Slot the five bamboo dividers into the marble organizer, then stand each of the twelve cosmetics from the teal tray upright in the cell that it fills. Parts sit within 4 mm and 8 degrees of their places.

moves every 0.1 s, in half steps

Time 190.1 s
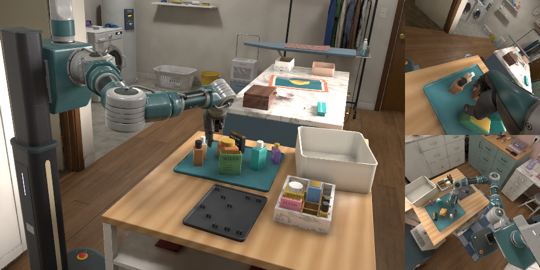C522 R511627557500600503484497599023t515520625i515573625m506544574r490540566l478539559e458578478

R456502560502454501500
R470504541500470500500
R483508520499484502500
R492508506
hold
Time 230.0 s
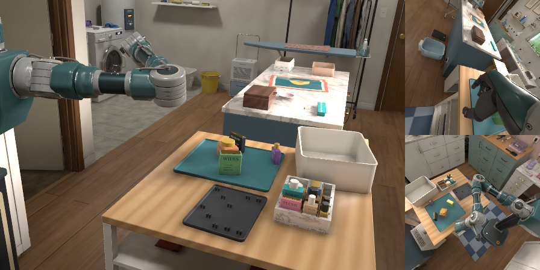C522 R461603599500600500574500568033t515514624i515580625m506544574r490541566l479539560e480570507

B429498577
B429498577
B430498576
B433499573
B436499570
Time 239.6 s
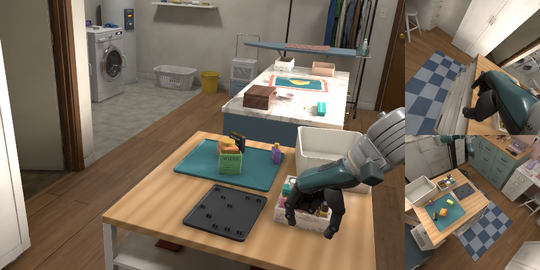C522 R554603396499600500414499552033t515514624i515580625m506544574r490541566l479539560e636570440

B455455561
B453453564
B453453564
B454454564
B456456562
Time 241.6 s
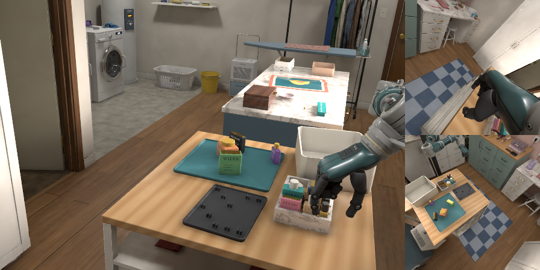C522 R570603412500600500400500507033t515514624i515580625m506544574r490541566l479539560e623570488

B450467520
B447464522
B444461524
B441460524
B440459525
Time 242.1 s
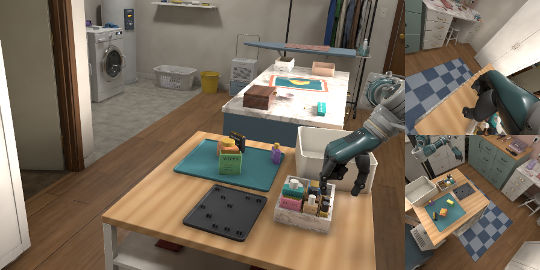C522 R580603432500600500400500498033t515514624i515580625m506544574r490541566l479539560e626570513

B439458525
B438457526
B438457526
B439458525
B440459525
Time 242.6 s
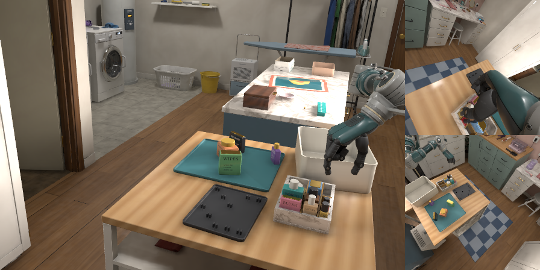C522 R590603457500600500401499489033t515514624i515580625m506544574r490541566l479539560e628570541

B442460524
B445462523
B447464521
B451467521
B456470520
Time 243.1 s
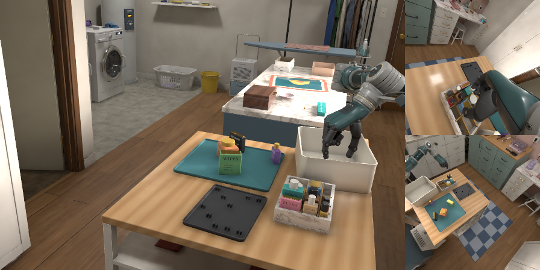C522 R596603480500600499402500481033t515514624i515580625m506544574r490541566l479539560e624573561

B461473517
B465476514
B469479512
B475483510
B482488508
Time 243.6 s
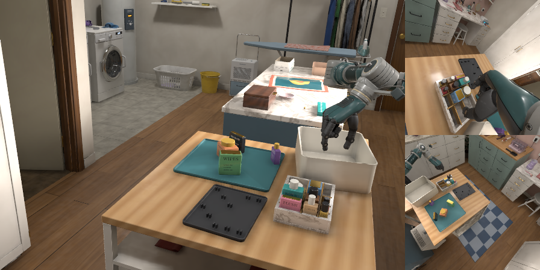C522 R599603494500600499403500476033t515514624i515580625m506544574r490541566l479539560e622573576

B488492505
hold
hold
hold
hold
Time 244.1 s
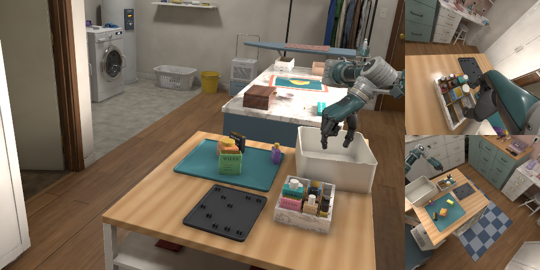C522 R600603496500600500403500475033t515514624i515580625m506544574r490541566l479539560e622573579

hold
R492502503500508500500
R480502511500516500500
R458502527500532500500
R439500543500546500500
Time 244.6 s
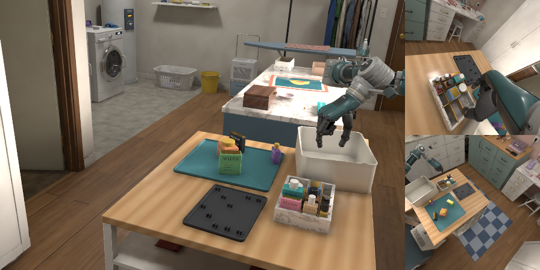C522 R596604500500600499401500487033t515514624i515580625m506544574r490541566l479539560e622573579

R426500552502556501500
R419498557500562503500
R416498557500564503500
R418500559502564501500
R418502559502562501500
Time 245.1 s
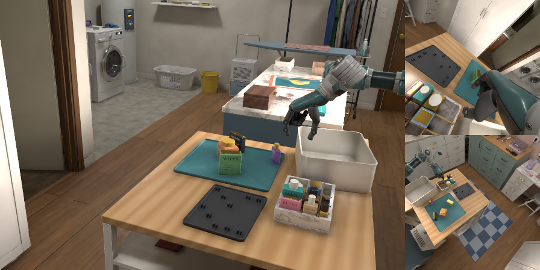C522 R576603515500600500408500540033t515514624i515580625m506544574r490541566l479539560e621574577

R415506559502562501500
R415518559500564503500
R415532559502564504500
R415550559503564503500
R414562560502564501500
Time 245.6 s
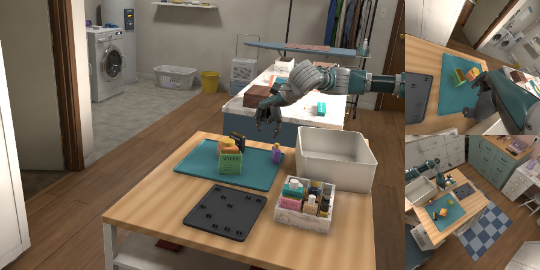C522 R555610531499600501444499583033t515514624i515580625m506544574r490541566l479539560e617578568

R411570561502564501500e496502489
R411572558500562503500
R420568550500554503500
R431562541502546504500
R448548527502532504500
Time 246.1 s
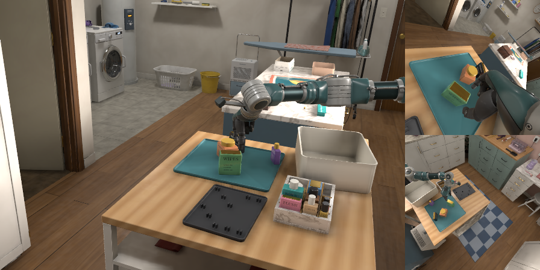C522 R536626546500600502492498600033t515514624i515580625m506544574r490541566l479539560e612583547

R464534514500518503500
R475520505
hold
R485506495502500501500
hold
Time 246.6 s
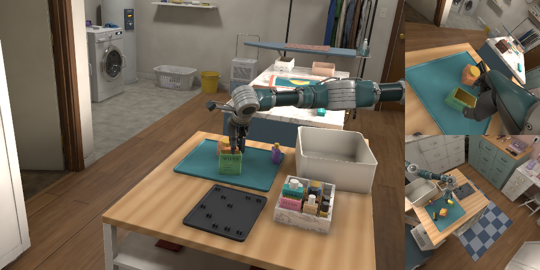C522 R533630548499600502500498600033t515514624i515580625m506544574r490541566l479539560e611583538

hold
R484510497
R481516497
R480526496
R480536496
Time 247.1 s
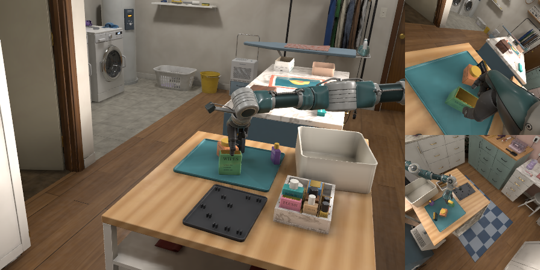C522 R532632549498600502500498600033t515514624i515580625m506544574r490541566l479539560e611583536

R480538496502500501500
R483532496
R483520496
Rt500502500i500498500
Rt500505500i500495500
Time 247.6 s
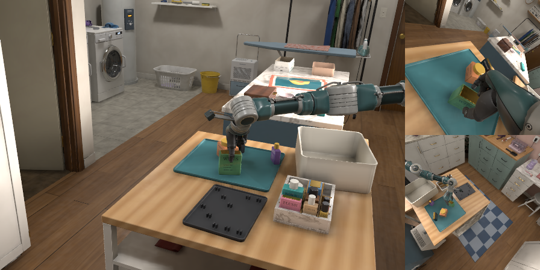C522 R532638549498600503500497600032t515514624i515579625m506544574r490541566l479539560e612585534

Ri500495500
Rt500505500i500495500
Rt500504500i500495500
Rt500504500i500494500
Rt500504500i500494500
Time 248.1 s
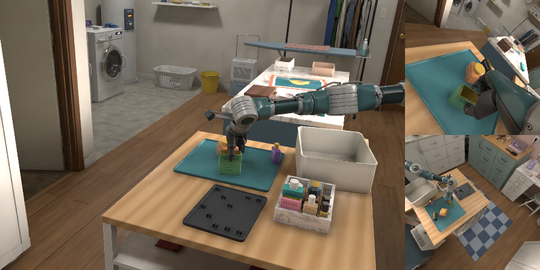C522 R532638549498600503500497600022t515520624i515572626m506543574r490541566l479539560e612585534

Rt500504500i500494500
Rt500503499i500496499
Rt500510498i501490497m500500498r500500498l500500498
Rt501517496i502484495m500500497r500500497
Rt501519496i502482495m500500497l501500497
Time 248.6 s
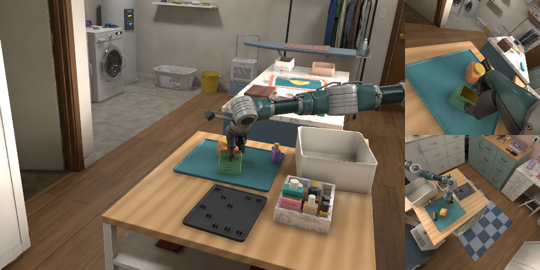C522 R532638549498600503500497600019t515522624i515568625m506544572r490541564l479539558e612585534

Rt502520495m500500497r500500497l501501497
R483498496m500500497r500500497
R485486495i503482495m500500497l500500498
R491460492500500497500t501518496m500500497r500500497l500500498
R499438489500496497500
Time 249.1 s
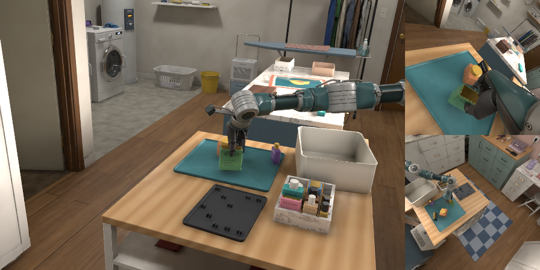C522 R533631548499600503500497600019t515522624i515569625m506544568r490540560l479540554e612584536

R517430477500486497500m500500497r500501497l500501498
R536432467500476497500
R554436459500470497500m500500497r500501498l500501498
R571444448501460498500e534466642
R586456437501452498500e537452635
